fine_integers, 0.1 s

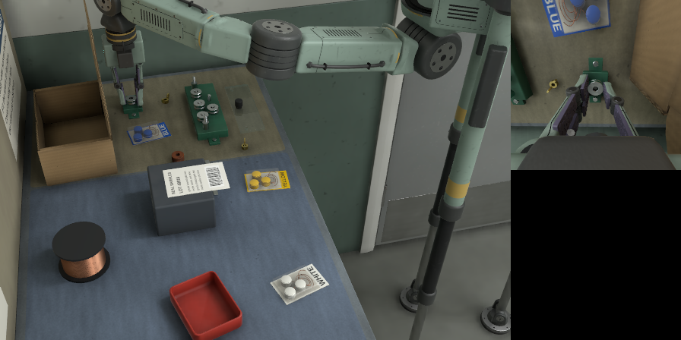R 849 160 34, 0 0 -100, 86 51 0, 24. Base. Camera 213 1277 895, 22 -72 -66, -96 -29 0
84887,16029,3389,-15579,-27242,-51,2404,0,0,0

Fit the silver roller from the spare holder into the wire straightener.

84839,16014,4789,-15584,-27240,-37,1835,-1,-1,-2
